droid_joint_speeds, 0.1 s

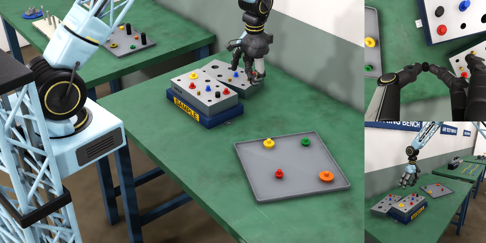R joints 11 40 8 100 -5 40 -68, 744 -58 150, 1 3 -100, 40 91 3, 12, tips 0 -18 176, 30 96 176, 0 17 178, -30 96 175. Torso joints 613. Camera -397 -1076 1040, 51 64 -57, 75 -66 -6

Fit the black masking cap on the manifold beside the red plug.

[-0.30, 0.20, -0.04, -0.41, -0.03, 0.17, 0.39, 1.00, 0.000, 0.000, 0.000, 0.000, 0.000, 0.000, 0.000, 0.000, 0.000, 0.000, 0.000, 0.000, -0.009]
